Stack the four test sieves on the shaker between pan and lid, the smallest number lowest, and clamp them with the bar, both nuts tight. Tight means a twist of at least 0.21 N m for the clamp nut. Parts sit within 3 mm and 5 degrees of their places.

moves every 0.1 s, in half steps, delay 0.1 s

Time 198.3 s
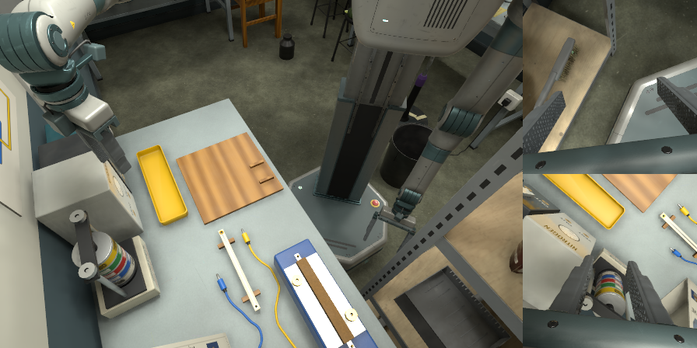C555 R424624345501600501586500448046e424568428 L622806370477588459412499547128e648664416

R504496502
hold
hold
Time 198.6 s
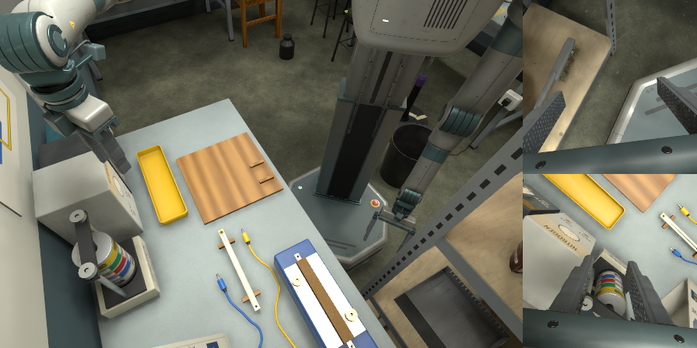C555 R424624345501600501586500448046e424568428 L622806370477588459412499547128e648664416

hold
hold
hold
hold
hold
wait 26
done
